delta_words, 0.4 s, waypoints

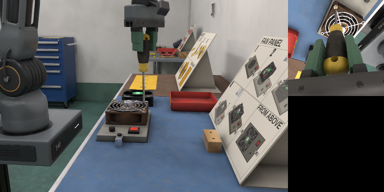R 1 48 723, -1 100 1, -82 0 -57, 31. Base. Camera 288, 0 25 97, 100 -1 0

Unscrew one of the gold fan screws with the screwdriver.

R right 1 cw 34 close 10 B500500500
